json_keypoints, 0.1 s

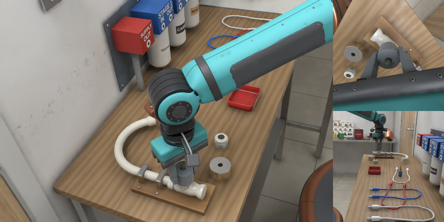R 452 481 84, 0 0 -100, 38 92 0, 42. Camera 104 885 755, 50 -55 -67, -80 -59 -11
{"arm": {"points": [452.8, 480.8, 204.5, 440.6, 452.1, 84.6, 464.2, 509.0, 84.4]}}

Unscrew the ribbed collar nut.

{"arm": {"points": [452.7, 480.5, 206.9, 456.9, 454.9, 86.9, 447.6, 505.9, 86.9]}}
